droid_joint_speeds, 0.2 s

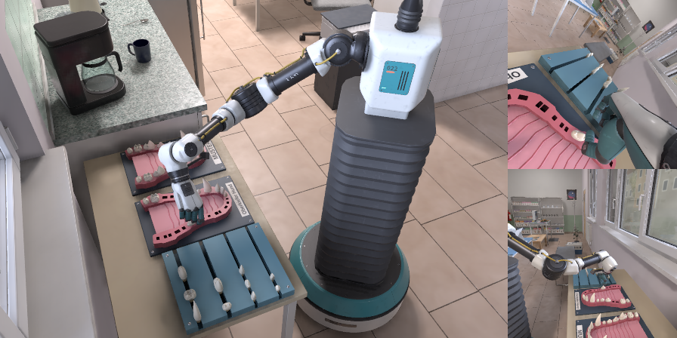R joints 18 53 64 85 -71 -77, 447 -551 43, 14 -6 -99, 67 74 5, 13, tips 18 27 107, 17 66 108, 7 44 71, -10 41 62, -22 40 56. Torso joints 400. Base. Camera 1284 -139 1145, -70 -18 -69, -24 97 0

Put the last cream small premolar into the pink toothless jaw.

[-0.49, -0.08, 1.02, -0.72, 0.66, 1.73, 0.86, 0.000, 0.000, 0.000, 0.000, 0.000, 0.000, 0.000, 0.000, 0.000, 0.001, -0.001, 0.008, -0.002, 0.001, 0.005, 0.000, 0.000, 0.000, 0.00]
